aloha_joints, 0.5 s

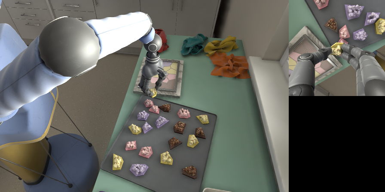R joints 130 19 -122 107 -63 30 -38, 716 -32 104, 0 -1 -100, -84 -54 0, 28, tips 0 -26 177, 15 23 178, -15 25 178. Torso joints 466. Base. Camera 635 -766 835, 3 69 -73, 100 -8 -3
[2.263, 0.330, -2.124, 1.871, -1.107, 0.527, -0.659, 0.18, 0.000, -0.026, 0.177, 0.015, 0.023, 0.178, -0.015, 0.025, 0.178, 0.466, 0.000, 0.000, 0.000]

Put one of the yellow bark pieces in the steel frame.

[2.244, 0.099, -2.079, 1.734, -1.038, 0.585, -0.952, 0.09, 0.000, -0.017, 0.175, 0.015, 0.018, 0.177, -0.015, 0.019, 0.177, 0.465, 0.000, 0.000, 0.001]
